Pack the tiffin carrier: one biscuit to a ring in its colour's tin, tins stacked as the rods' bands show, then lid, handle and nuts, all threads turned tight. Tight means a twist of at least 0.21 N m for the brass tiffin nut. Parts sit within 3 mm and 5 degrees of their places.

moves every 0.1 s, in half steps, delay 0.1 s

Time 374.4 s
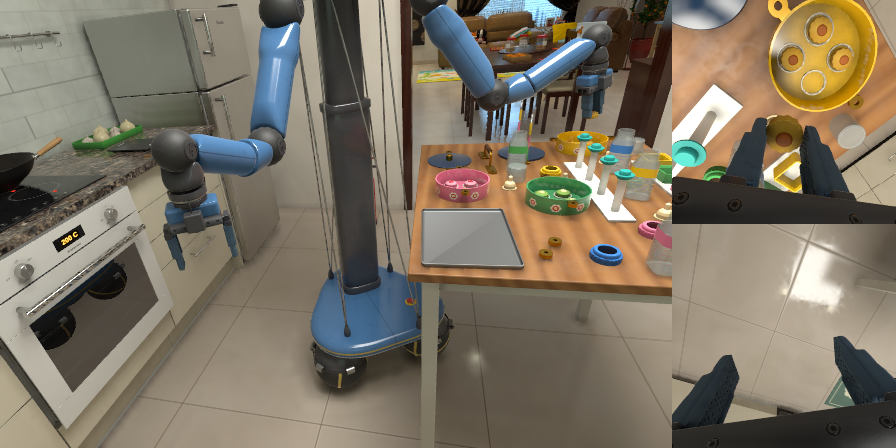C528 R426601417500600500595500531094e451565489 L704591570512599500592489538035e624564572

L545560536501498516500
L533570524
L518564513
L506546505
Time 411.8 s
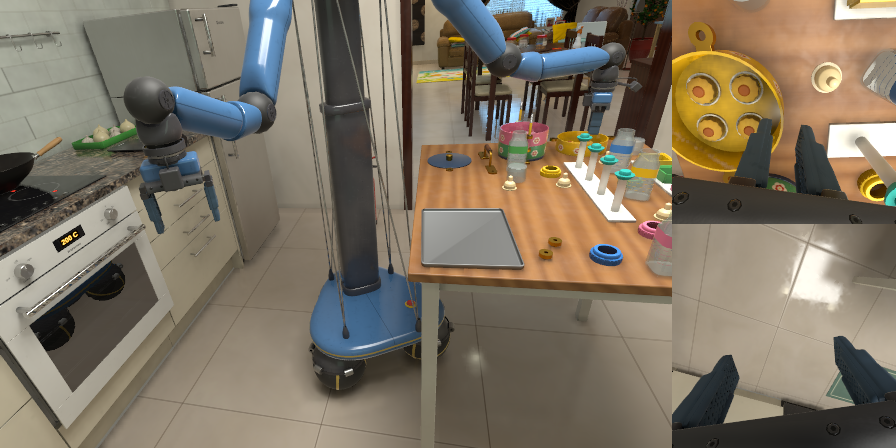C528 R423579416500600500596500530094e449544488 L706605569500600501460500408026e626541569

L501522498500478500500
L501522498500486500500
L500514500
hold
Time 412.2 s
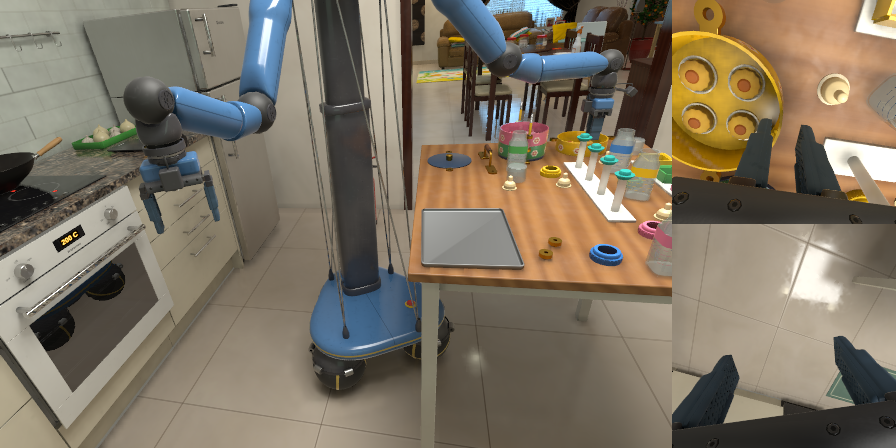C528 R423579416500600500596500530094e449544488 L706610569500600501477501403026e627540568

hold
hold
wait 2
L502500501
hold
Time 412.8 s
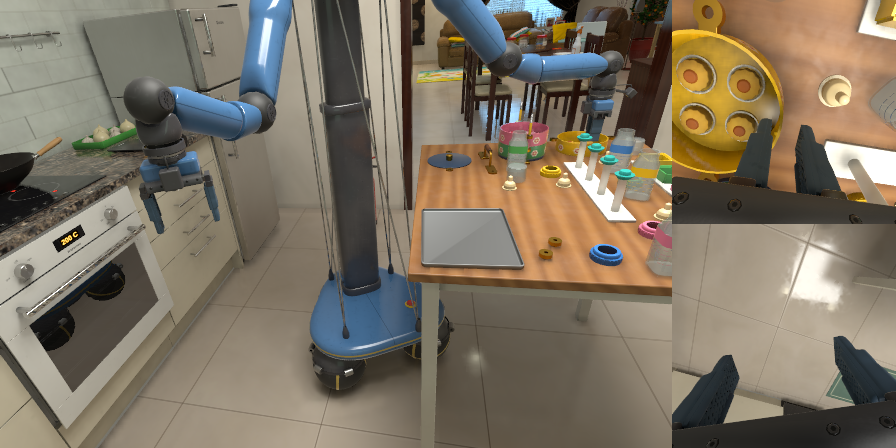C528 R423579416500600500596500530094e449544488 L706610569500600501478501403026e627540568

hold
hold
L498512504
L497526505498498499500
L498536504
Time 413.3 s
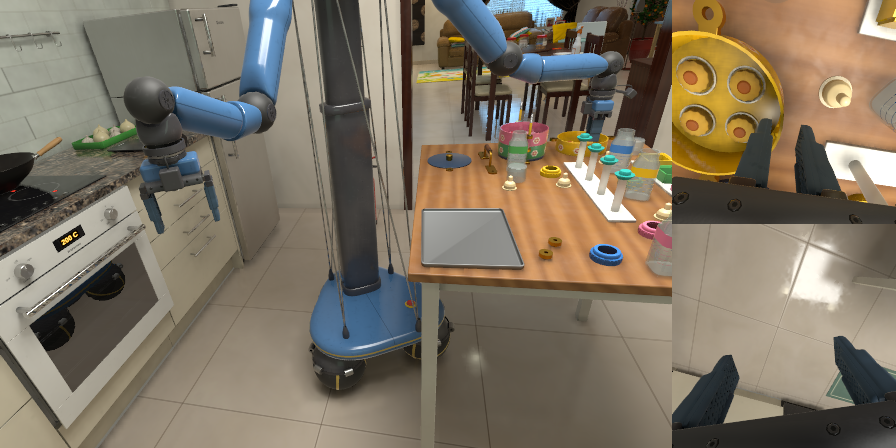C528 R423579416500600500596500530094e449544488 L706612569500600501478501403026e627540569

L499538502
L499532502
L499524502
L500514500
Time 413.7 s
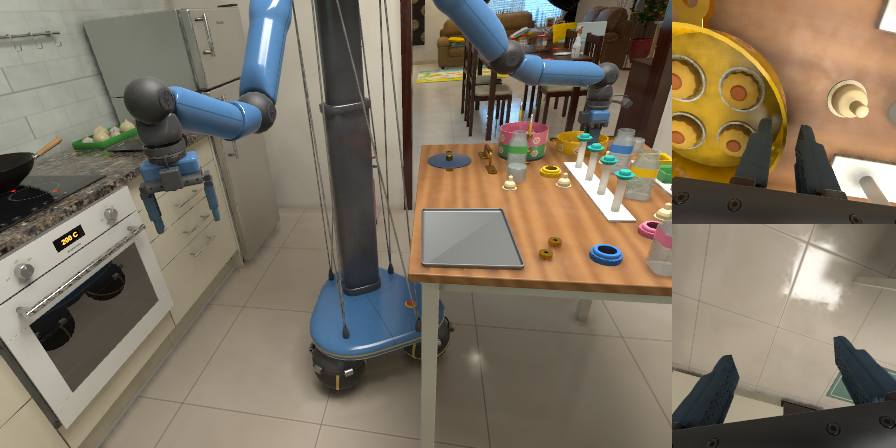C528 R423579416500600500596500530094e449544488 L705619570500600500478500402026e629539569

hold
hold
L500498500500500500474
hold
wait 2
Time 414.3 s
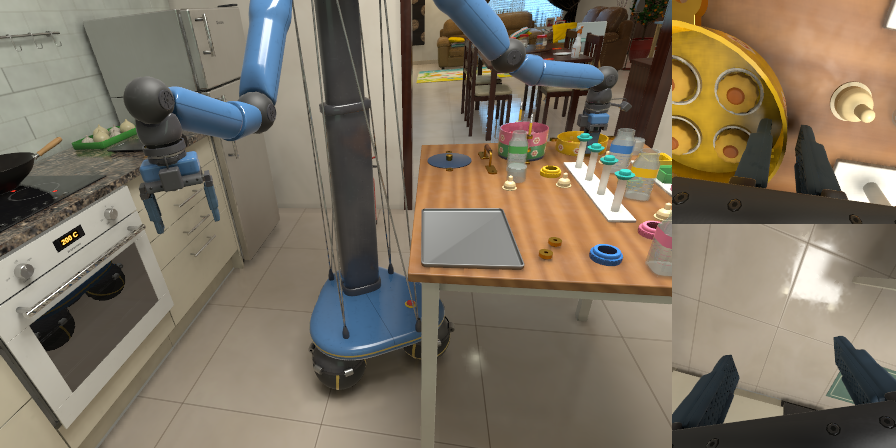C528 R423579416500600500596500530094e449544488 L705621569500600500478500402026e629538569

hold
hold
hold
hold
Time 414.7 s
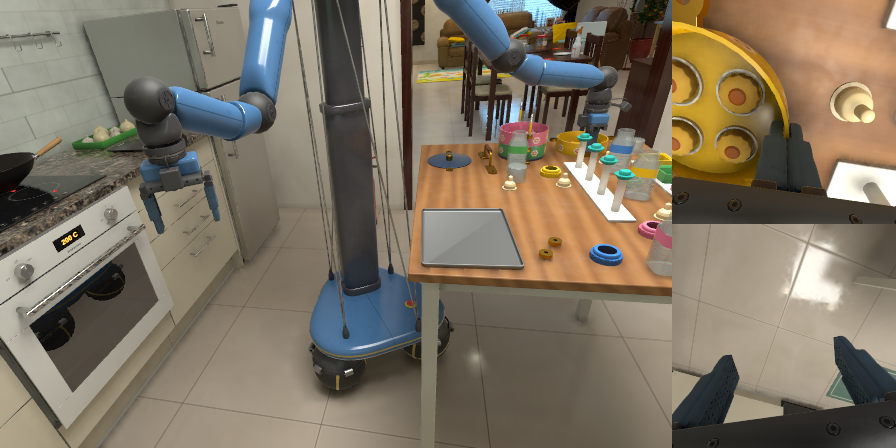C528 R423579416500600500596500530094e449544488 L705621569500600500478500402005e629538569

hold
hold
L499486502
L500466500
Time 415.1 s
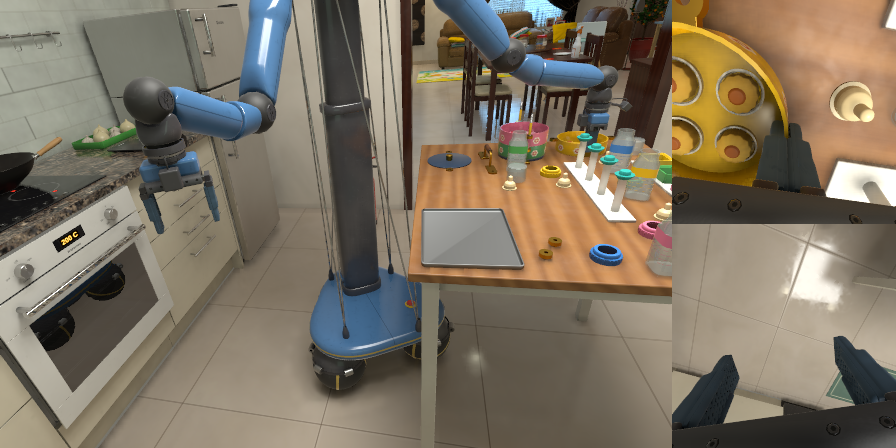C528 R423579416500600500596500529094e449544488 L705621569500600500478500402004e629538569

L502440501
L500418500
L500402500502500496500
L500398500503500495500
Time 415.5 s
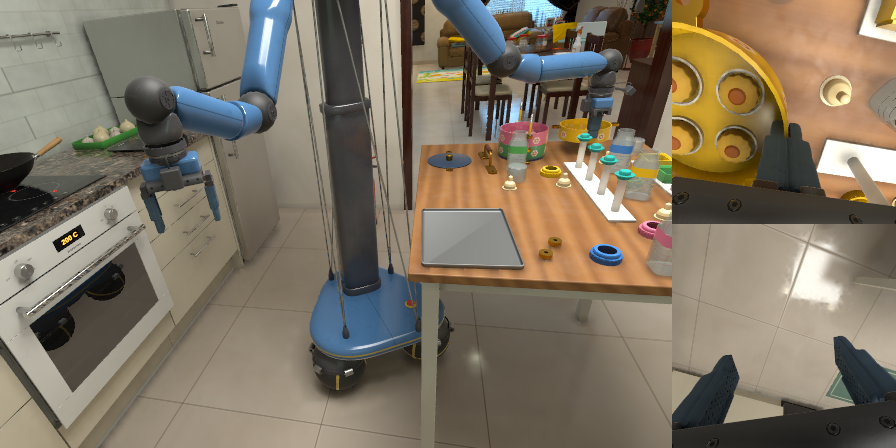C528 R423578416500600500596500530094e449544488 L706606569501600499479499402004e626541569

L502396501502502492500
L502398501502502492500
L502406501501500494500
L503412499501500494500
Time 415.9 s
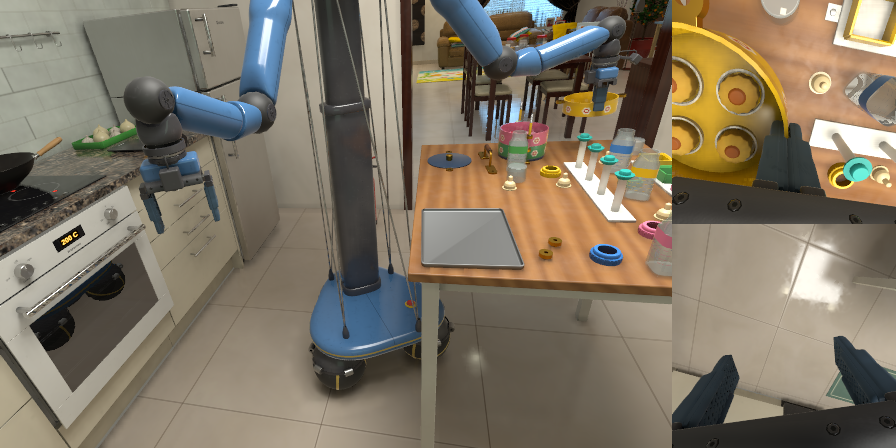C528 R423579416500600500596500530094e449544488 L706584569506600500478501402004e624542569

L502432501501500494500
L502454501
L500476500
L500492500
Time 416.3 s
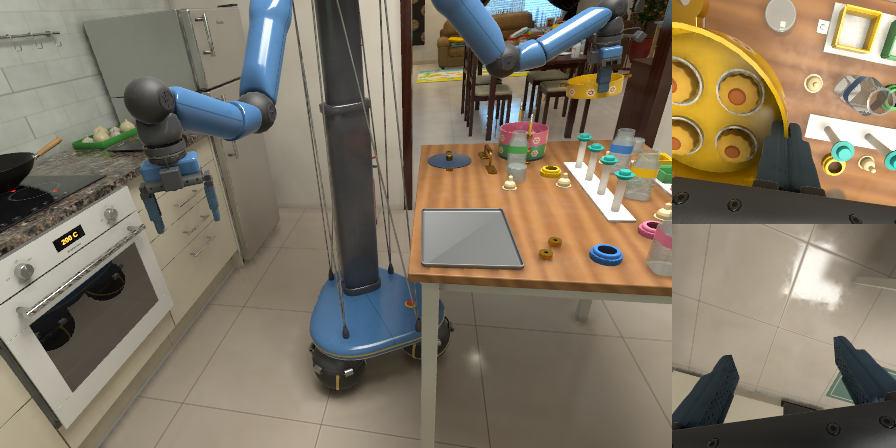C528 R423579416500600500596500530094e449544488 L706571569510600499478501402004e626541569

hold
L500498500503500499500
hold
hold
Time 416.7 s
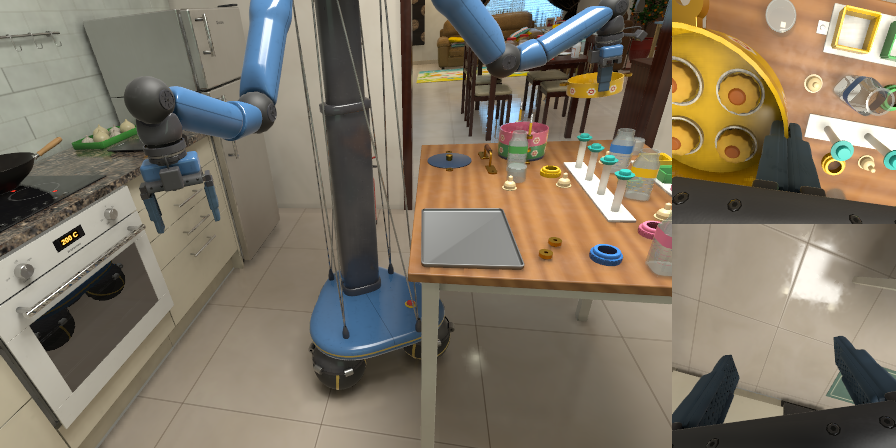C528 R423578416500600500596500530094e449544488 L706571569510600500478502402004e626541569

L499498502
B502495505
B507486515
B512475526
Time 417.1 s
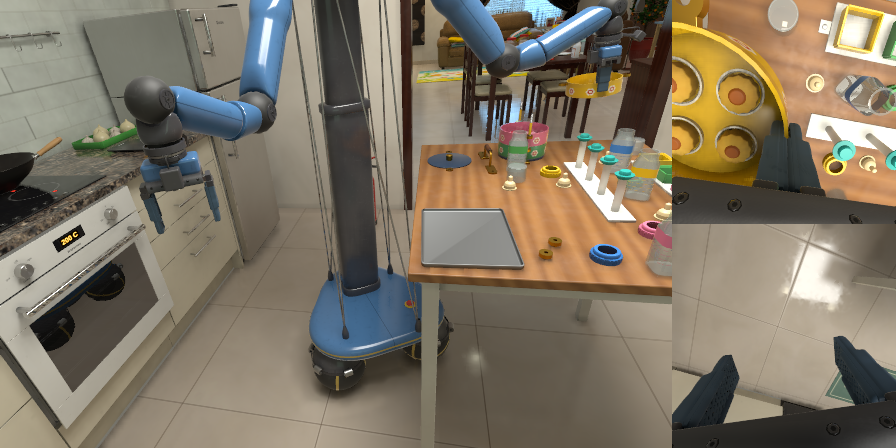C528 R424578414500600500595500531094e449544487 L706572571509600500479502402004e625541569

B516466534
B520458542
B524452549
B527447555
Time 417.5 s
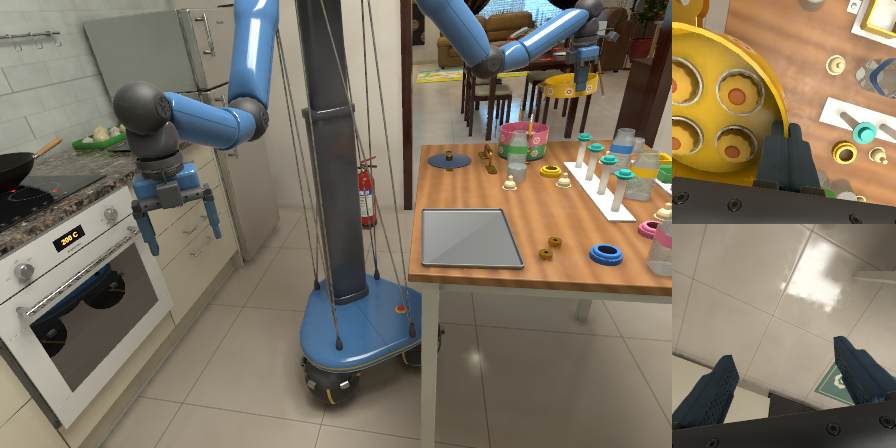C528 R430578393500600500591500541094e446544470 L691571581510600501491502400004e614541570

L499498497503500499500 B528444558
B529443560
B529444560
B528446558
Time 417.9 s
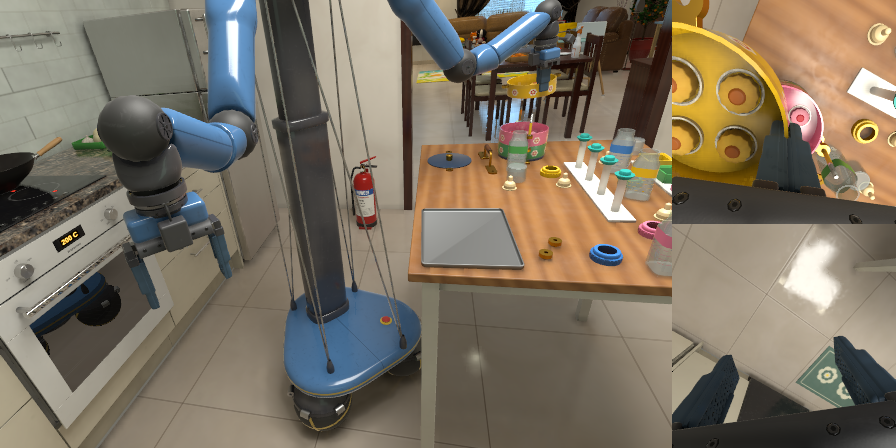C528 R444578360500600500582500557094e446544440 L667571592510599503509502400004e593541568

L502498501 B526449554
B523454548
B519460541
B515468533
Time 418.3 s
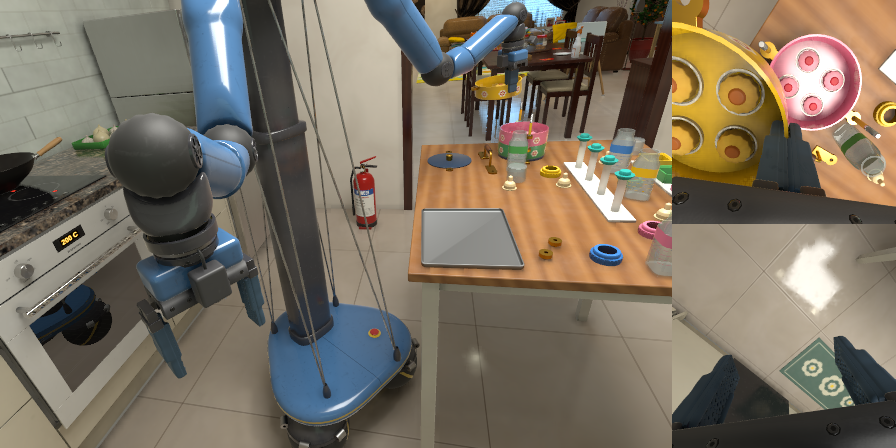C528 R461579333500600500572500570094e451544412 L644571599509599505525503403004e575541563

B510478524
B505488513
hold
hold
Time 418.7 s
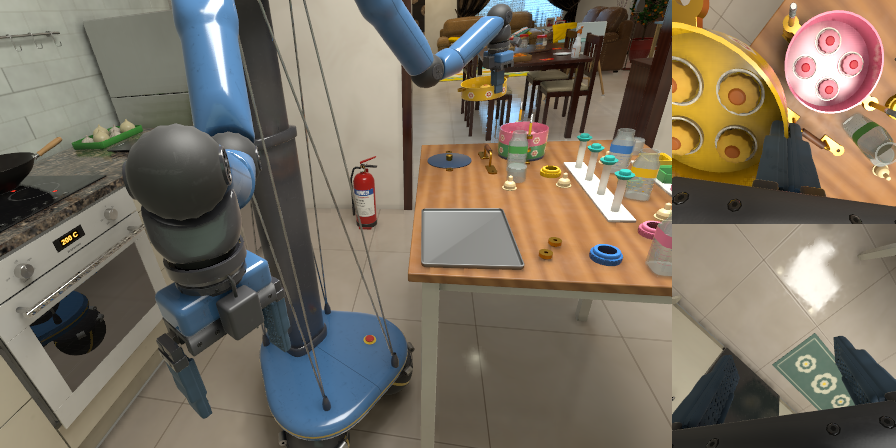C528 R469579324500600500567500574094e455544400 L635571600509599506531503405004e566541560

hold
hold
hold
hold
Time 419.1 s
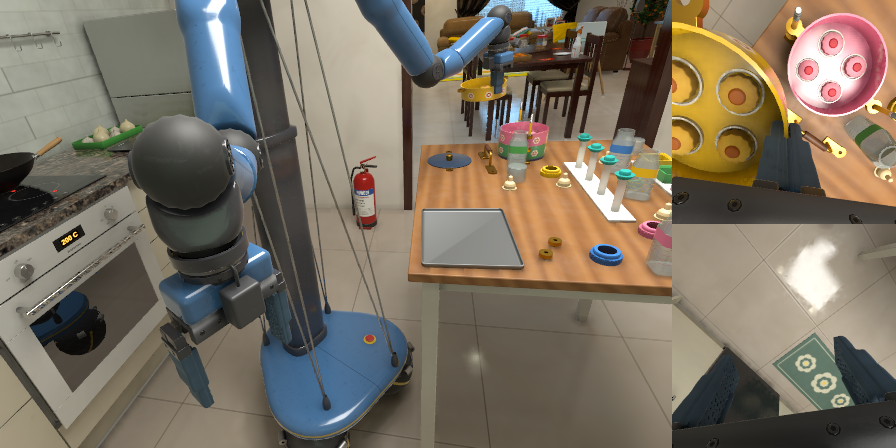C528 R470578326500600500567500574094e455544400 L636572602509600505531502405004e566541560

L500496496502506501500 B500500500
L501498498502512501500
L502500501500520500500
L501502498499528502500
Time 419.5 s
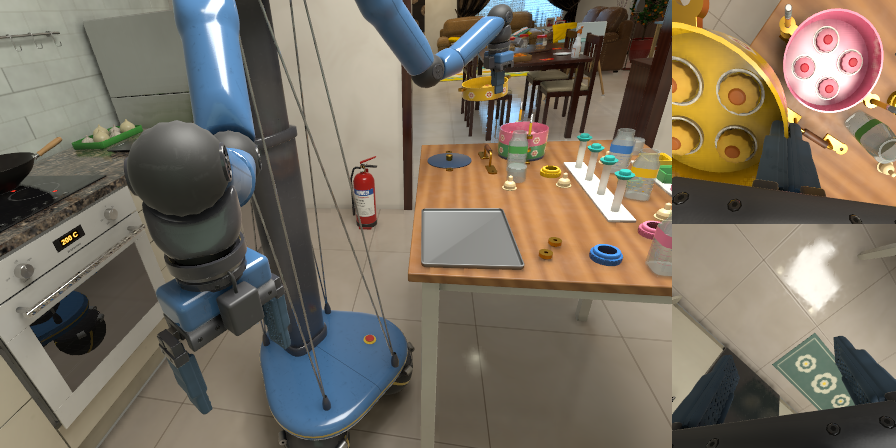C528 R469579325500600500567500574094e455544400 L636571601509599505524503403004e567541560

L500500496501532503500
L501498494501534503500
L502498492501534503500
L501500494502534501500
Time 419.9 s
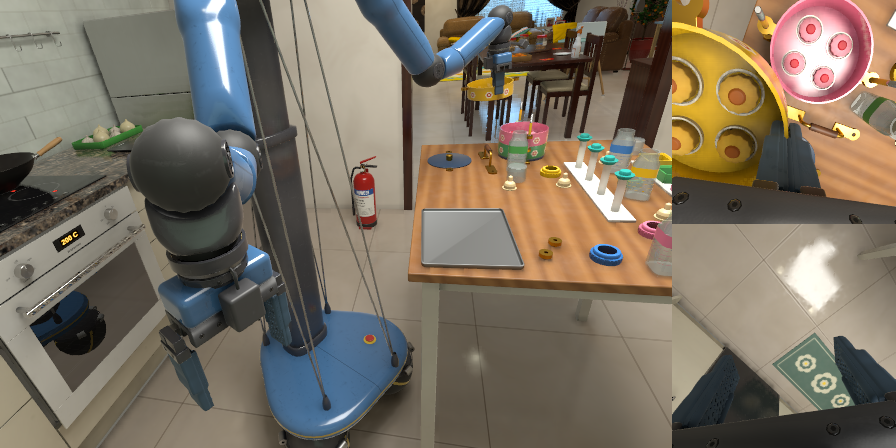C528 R469578326500600500567500574094e455544400 L636572600508600502499502400004e567540560

L503500495502534501500
L502500496501534503500
L502500496501534503500
L503500495502534501500
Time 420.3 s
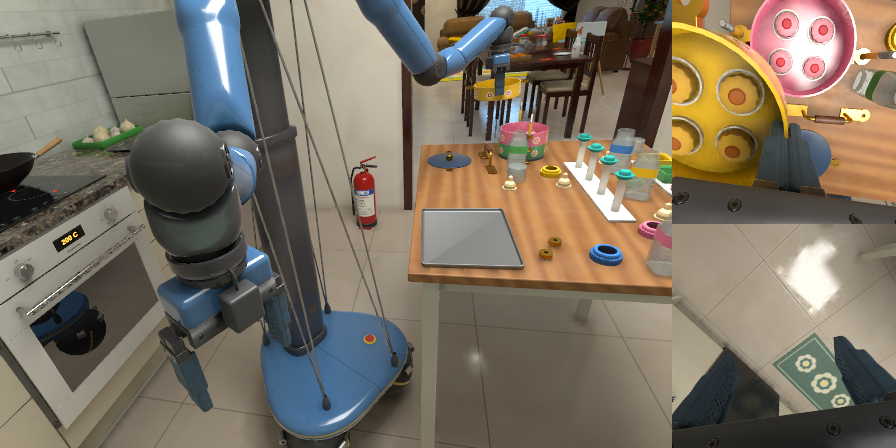C528 R469578325500600500567500574094e455544400 L637573599507600500473501404004e568540560

L503498495502536501500
L503498495502534501500
L503500495502534501500
L500500496502534501500
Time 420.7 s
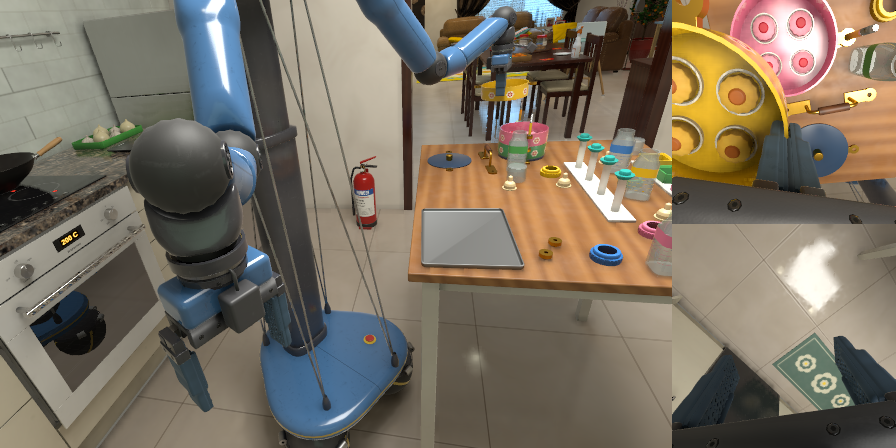C528 R469579325500600500567500574094e455544400 L638573597505600498448501415004e569539561

L500500496502534501500
L502500496502534501500
L503500495502534501500
L503500495502534501500
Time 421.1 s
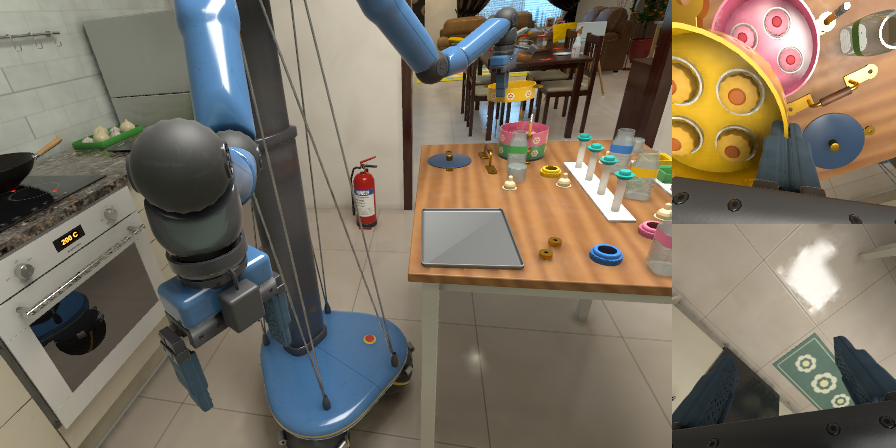C528 R469578325500600500567500574094e455544400 L638574596503600497427500432004e570539560

L502500496502534501500
L502498496502534501500
L502498496503534499500
L502500496503534499500
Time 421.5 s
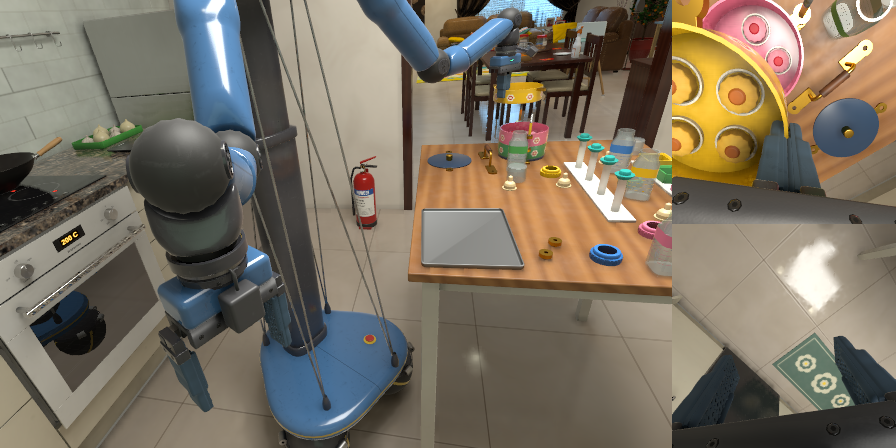C528 R469579325500600500567500574094e455544400 L639574595501600497411499454004e571538560

L502500496503534499500
L503498495503534499500
L503500495500534500500
L502500496500534500500
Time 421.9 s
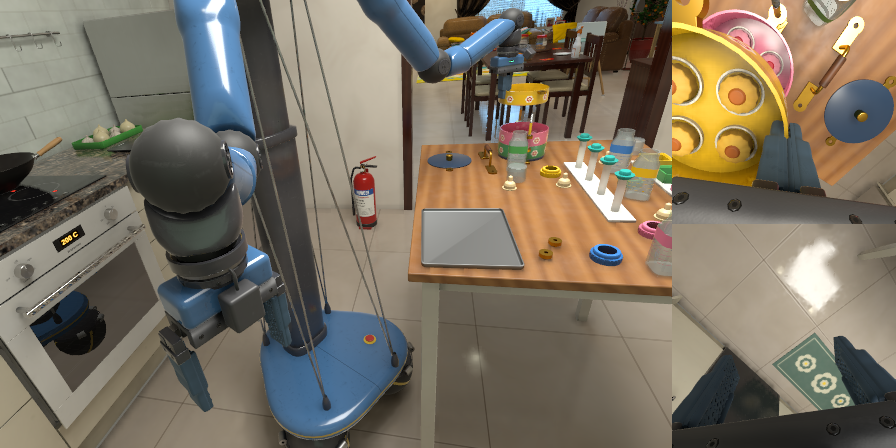C528 R469579325500600500567500574094e455544400 L639575594500600498402500480004e571538559

L503500497503534499500
L503500497503534499500
L502500496501532498500
L502498496501530498500
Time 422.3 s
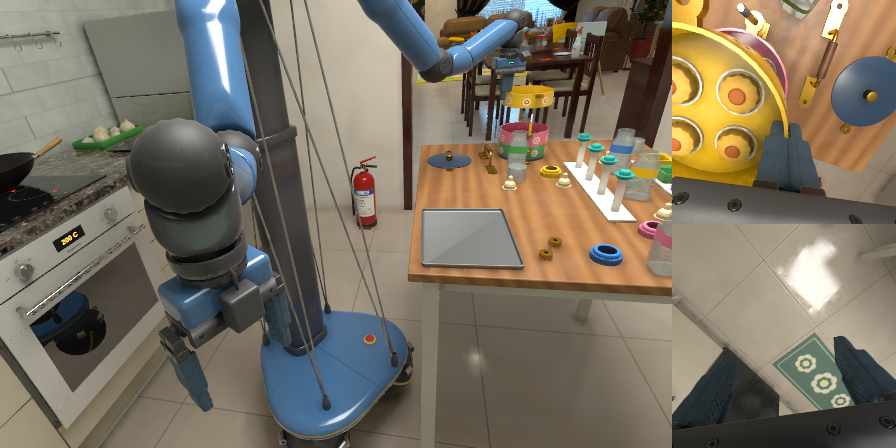C528 R469579325500600500567500574094e455544400 L640576594499600499400499507004e572537559

L502498496501524498500
L501498498501514498500
L500498500501506498500
hold
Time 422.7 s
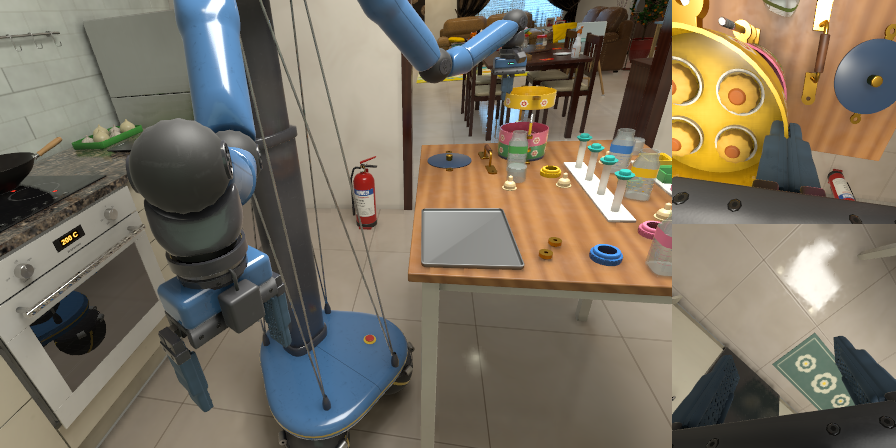C528 R469579325500600500567500574094e455544400 L640576593499600500402499522004e572538558

hold
L497502505499502497500
L497512512499504497500
L498528508499502497500
L498542504
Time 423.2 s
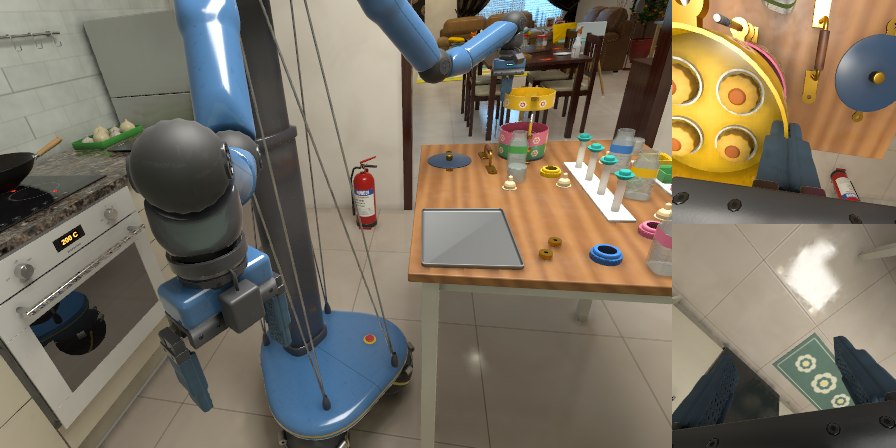C528 R469579325500600500567500574094e455544400 L640578594499600500403499524004e571538559

L497542501
L498534499
L501526498
L500522500
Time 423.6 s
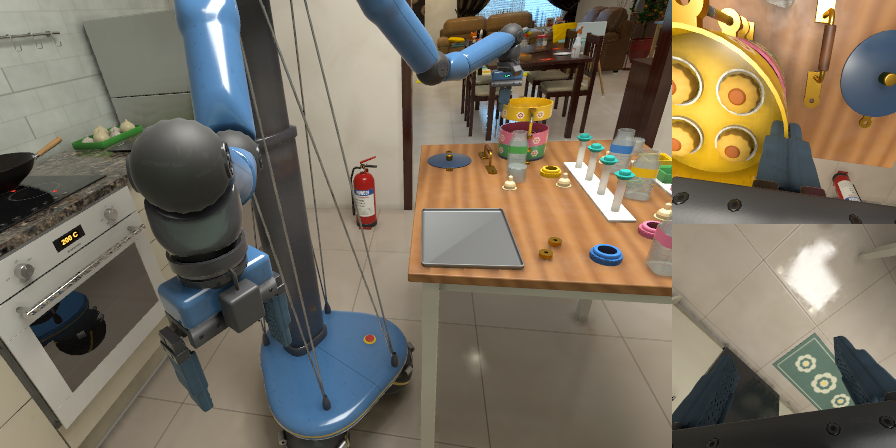C528 R469578325500600500567500574094e455544400 L640587595500600500403500524004e570539558

L498528499
L498534499
L500530500
L500520500
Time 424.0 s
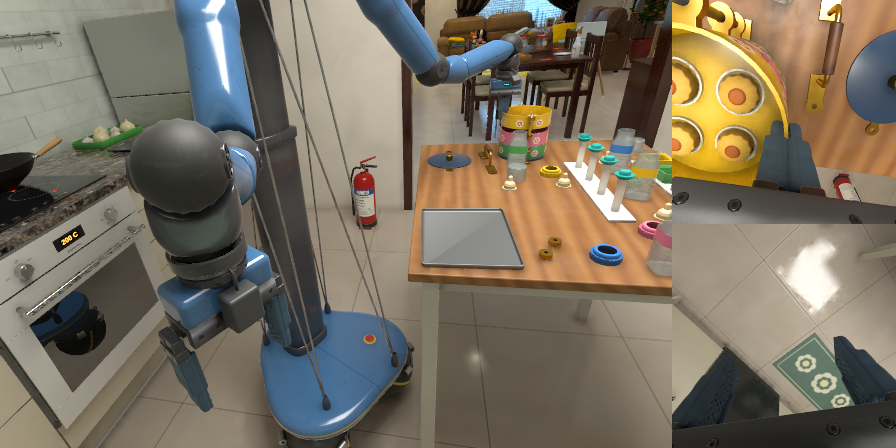C528 R469579325500600500567500574094e455544400 L640594594500600500403500523004e569540558

L500508500
hold
hold
hold
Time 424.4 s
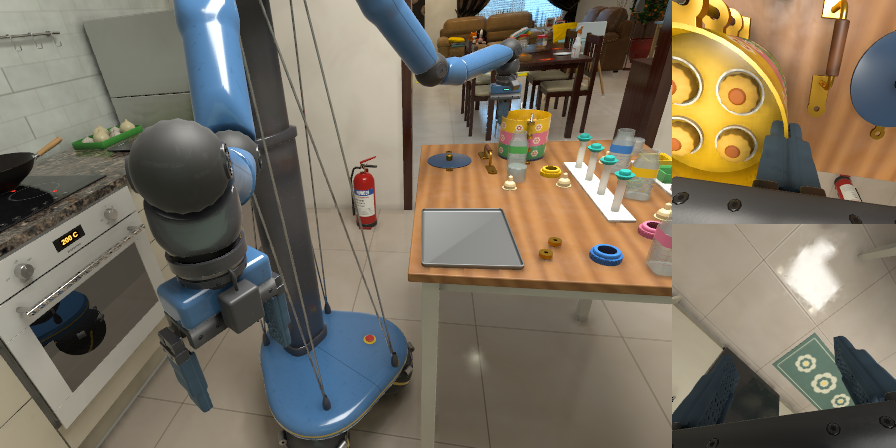C528 R469579325500600500567500574094e455544400 L640596595500600500403500524004e569540558

L500502500500500500518
hold
hold
hold
hold
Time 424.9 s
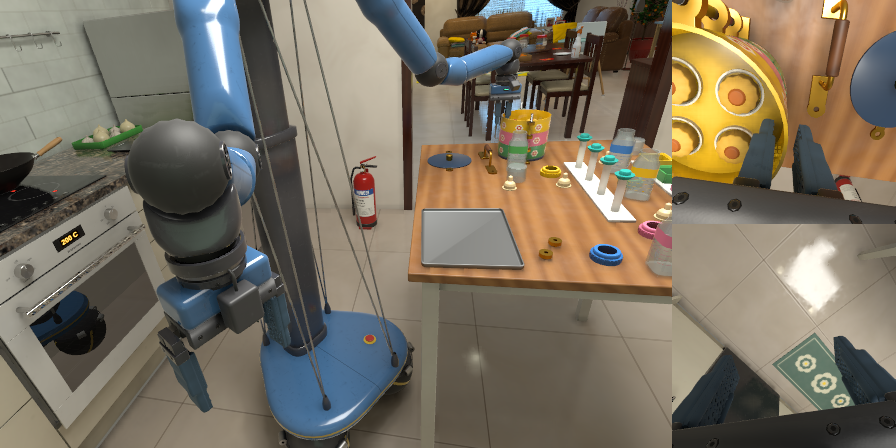C528 R469579325500600500567500574094e455544400 L640597595500600500403500524022e569540558

hold
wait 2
L498482499
L498466499
L497456501500504500500
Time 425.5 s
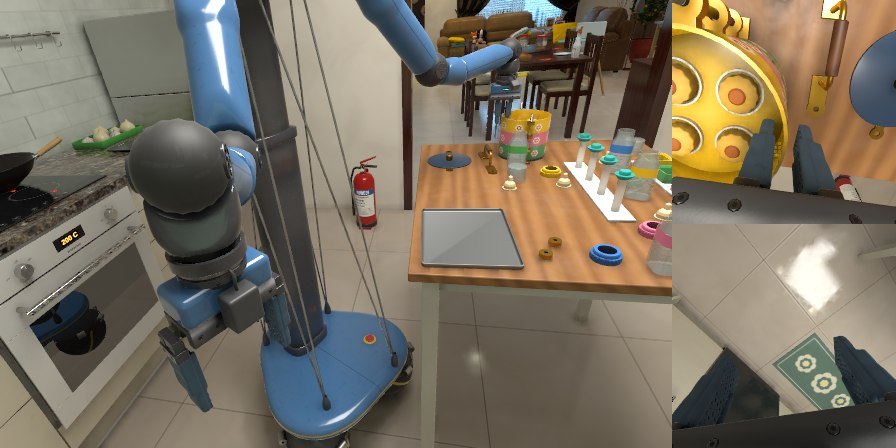C528 R469579325500600500567500574094e455544400 L640595594500600500403500524022e569540558

L491452500500508500518
L481462498500516500500
L469478497500526500500
L462488496499530502500
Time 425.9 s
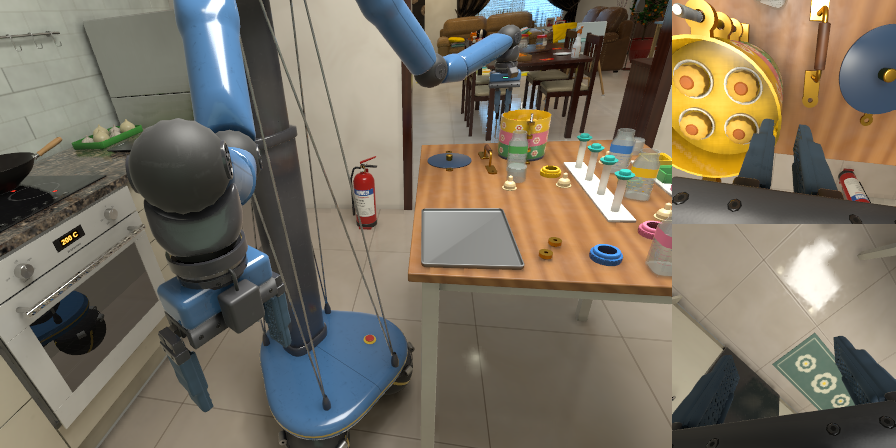C528 R469579325500600500567500574094e455544400 L638586594500600500405500530026e568541557

L462494496499532502500
L460498497500534500500
L460500497500534500500
L461502498499534502500
